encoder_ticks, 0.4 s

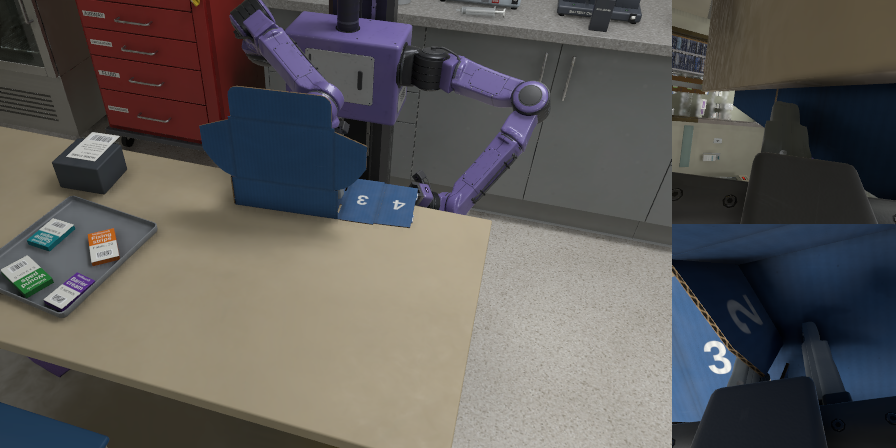R joints 131 -10 49 69 -20 -65 70, 553 115 871, 25 17 -95, 8 -98 -16, 31. L joints 97 77 43 111 74 -70 -43, 482 216 825, 50 -80 34, -3 37 93, 0. Torso joints 561. Base. Camera 1616 461 1716, -73 -23 -64, -30 95 0
3540,1932,2611,2829,1821,1303,2850,31,3155,2919,2536,3313,2886,1246,1556,0,561,0,0,2048

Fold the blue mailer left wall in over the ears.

3535,1933,2608,2831,1817,1308,2846,32,3212,2959,2524,3340,2806,1332,1566,0,561,0,0,2048
